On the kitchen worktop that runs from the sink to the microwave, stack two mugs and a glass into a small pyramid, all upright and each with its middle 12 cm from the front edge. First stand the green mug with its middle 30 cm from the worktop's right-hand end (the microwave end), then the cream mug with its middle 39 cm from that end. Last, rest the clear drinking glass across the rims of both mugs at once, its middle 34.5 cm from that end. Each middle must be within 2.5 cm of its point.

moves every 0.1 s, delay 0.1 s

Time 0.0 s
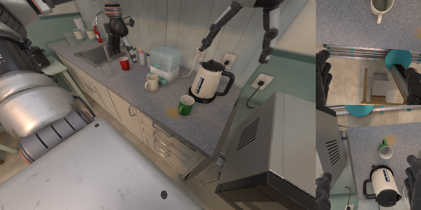C547 R551527328500600500422500562126t500425645i523574647m500574647r477574647e586485251 L458553382500600500578500438126t500576645i523426647m500426647r477426647e393512333

hold
B500505500
B500518500
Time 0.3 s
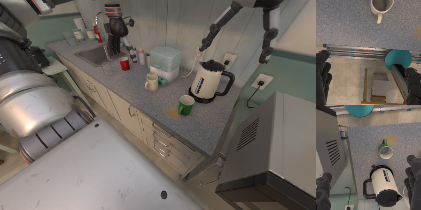C547 R551527328500600500422500562126t500425645i523574647m500574647r477574647e585485252 L458553382500600500578500438126t500576645i523426647m500426647r477426647e392512334

B500533500
B500546500
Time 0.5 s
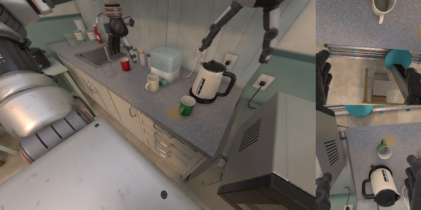C547 R551527328499600501422499562126t500425645i523574647m500574647r477574647e584485253 L458552382499600501578501438126t500576645i523426647m500426647r477426647e391512334

B500552501
B500551501
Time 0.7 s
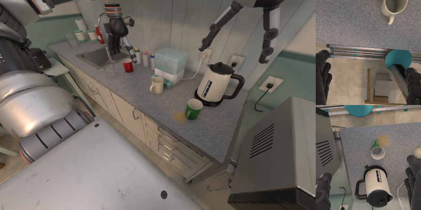C547 R551527328500600500422500562126t500425645i523574647m500574647r477574647e586485251 L458553382500600500578500438126t500576645i523426647m500426647r477426647e393512333

B500542500
B500528499
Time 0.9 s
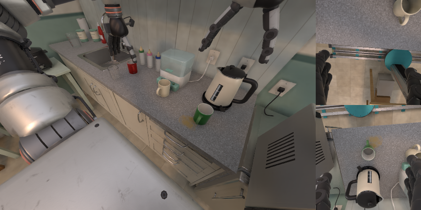C547 R551527328501600500422501562126t500425645i523574647m500574647r477574647e587485250 L458554382501600500578499438126t500576645i523426647m500426647r477426647e394512332

B500511500
hold
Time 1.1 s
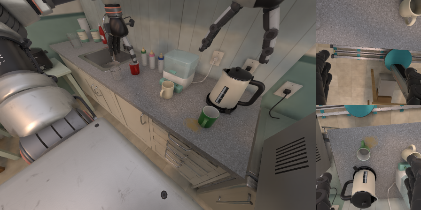C547 R551527328500600500422501562126t500425645i523574647m500574647r477574647e586485250 L458554382500600500578499438126t500576645i523426647m500426647r477426647e394512332

hold
hold
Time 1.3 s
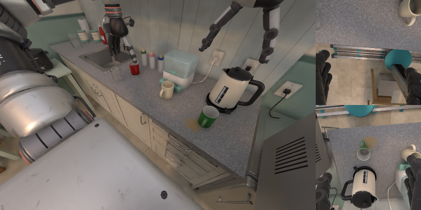C547 R551527328500600500422500562126t500425645i523574647m500574647r477574647e585485252 L458553382500600500578500438126t500576645i523426647m500426647r477426647e392512334

hold
hold
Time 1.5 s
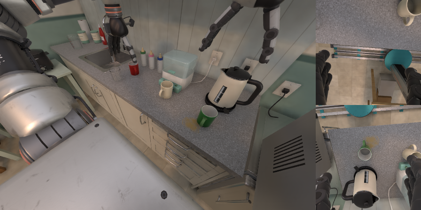C547 R551527328500600500422500562126t500425645i523574647m500574647r477574647e585485251 L458553382500600500578500438126t500576645i523426647m500426647r477426647e393512333

hold
hold
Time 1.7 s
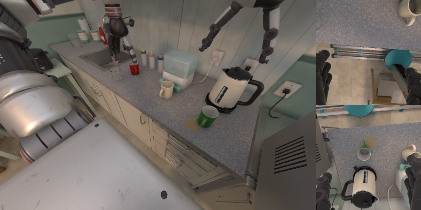C547 R551527328500600500422500562126t500425645i523574647m500574647r477574647e586485251 L458553382500600500578500438126t500576645i523426647m500426647r477426647e393512333

hold
R503509500500501500500t500505500i500495500m500495500r500495500
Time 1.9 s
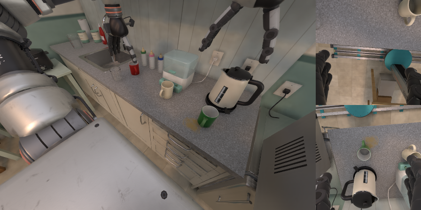C547 R551527328500600500422500562126t500425645i523574647m500574647r477574647e585485251 L458553382500600500578500438126t500576645i523426647m500426647r477426647e393512333

R504519502500502500500t500511500i500489500m500489500r500489500
R507532504500503500500t500511500i500489500m500489500r500489500
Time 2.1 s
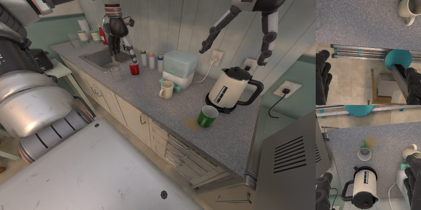C547 R552531328500600500423500563121t500430646i523568647m500568647r477568647e588486252 L458553382500600500578500438126t500576645i523426647m500426647r477426647e393512333

R510541505500504500500t500506501i500501500m500501500r500501500e514509502
R513546505500506500500t500508502i500498501m500498501r500498501e514510502
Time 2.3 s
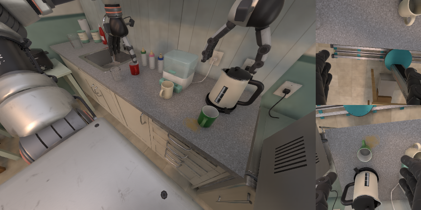C547 R554540329500600500424500566111t500435646i523564647m500564647r477564647e591488252 L458553382500600500578500438126t500576645i523426647m500426647r477426647e393512333

R513547504500507500500t500499499i500496499m500496499r500496499e514512504
R512548505500507500500t500500498i500497499m500497499r500497499e513513505
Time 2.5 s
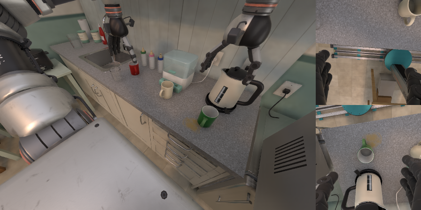C547 R557550330500600500428500570108t500437647i523563648m500563648r477563648e594491253 L458553382500600500578500438126t500576645i523426647m500426647r477426647e393512333

R512548505501507500500t500500498i500498499m500498499r500498499e512513506
R512547505501507500500t500505500i500498500m500498500r500498500e511514506
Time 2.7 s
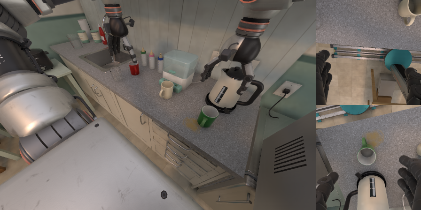C547 R560561331500600500432500573107t500437645i523562647m500562647r477562647e596494255 L458553382500600500578500438126t500576645i523426647m500426647r477426647e393512333

R511547504500506500500t500515502i500492501m500492501r500492501e509515507
R511547504500505500500t500500501i500499500m500499500r500499500e508516509
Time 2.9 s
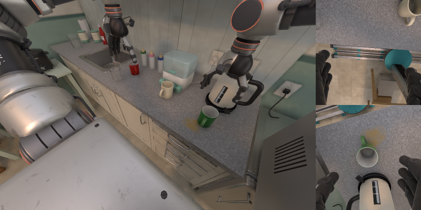C547 R562571332500600499436501577100t500441646i523559647m500559647r477559647e598497257 L458553382500600500578500438126t500576645i523426647m500426647r477426647e393512333

R510544504501505500500t500497499e507516508
R507535503501504500500e505513506
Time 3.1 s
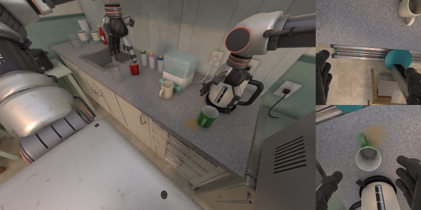C547 R564581333500600500439500579099t500441646i523558647m500558647r477558647e599501259 L458553382500600500578500438126t500576645i523426647m500426647r477426647e393512333

R504524502e503509505
R502512500500501500500
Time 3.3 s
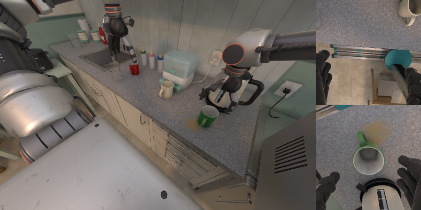C547 R565587334500600500440500580103t500439645i523559647m500559647r477559647e600503260 L458553382500600500578500438126t500576645i523426647m500426647r477426647e393512333

hold
hold
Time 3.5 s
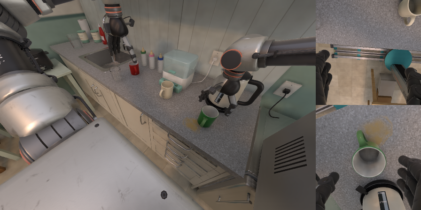C547 R565588334500600500440500580104t500438645i523559647m500559647r477559647e600504260 L458553382500600500578500438126t500576645i523426647m500426647r477426647e393512333

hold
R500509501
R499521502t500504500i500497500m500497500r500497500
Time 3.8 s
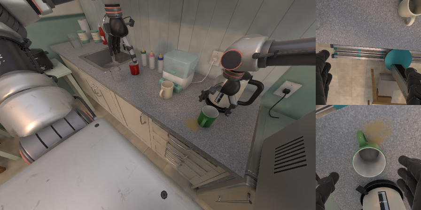C547 R565588334500600500440500580104t500438645i523560647m500560647r477560647e601504260 L458553382500600500578500438126t500576645i523426647m500426647r477426647e393512333

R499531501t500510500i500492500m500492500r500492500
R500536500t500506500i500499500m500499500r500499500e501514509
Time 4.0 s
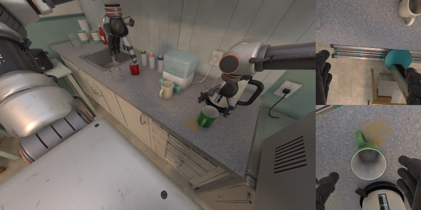C547 R565594334500600500441500580101t500440645i523558647m500558647r477558647e601508262 L458553382500600500578500438126t500576645i523426647m500426647r477426647e393512333

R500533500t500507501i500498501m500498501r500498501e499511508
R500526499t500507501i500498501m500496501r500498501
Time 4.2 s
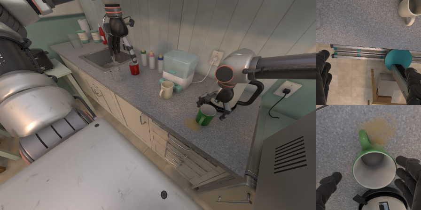C547 R565602334500600500440500580096t500445645i523556647m500558646r477556647e601510264 L458553382500600500578500438126t500576645i523426647m500426647r477426647e393512333

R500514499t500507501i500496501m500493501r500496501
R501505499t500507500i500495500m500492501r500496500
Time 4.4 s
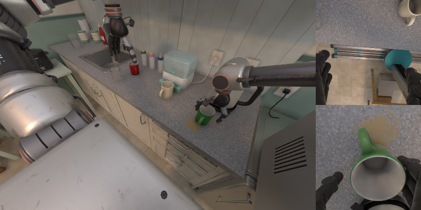C547 R565607334500600500440500580093t500448646i523556647m500559646r477554647e601512265 L458553382500600500578500438126t500576645i523426647m500426647r477426647e393512333

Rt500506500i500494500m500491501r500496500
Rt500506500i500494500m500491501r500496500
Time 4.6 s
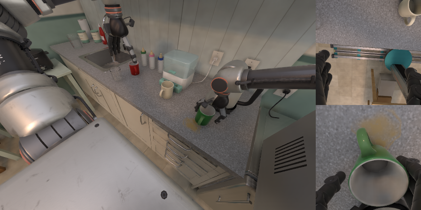C547 R565607334500600500440500580089t500452646i523555647m500558646r477552647e601512265 L458553382500600500578500438126t500576645i523426647m500426647r477426647e393512333

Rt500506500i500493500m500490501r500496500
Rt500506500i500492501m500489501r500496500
